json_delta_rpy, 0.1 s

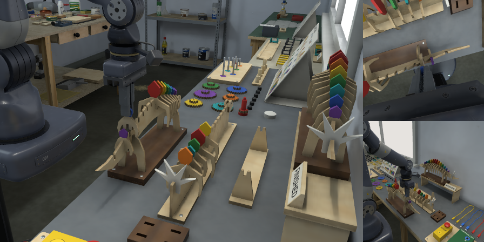R 360 44 181, 0 0 -100, 0 -100 0, 5. Base. Camera 721 -600 491, -30 86 -42, 94 35 4

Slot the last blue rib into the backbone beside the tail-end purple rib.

{"arm": {"position": {"x": -0.1, "y": -0.2, "z": -5.2}, "grip": 0.00}}
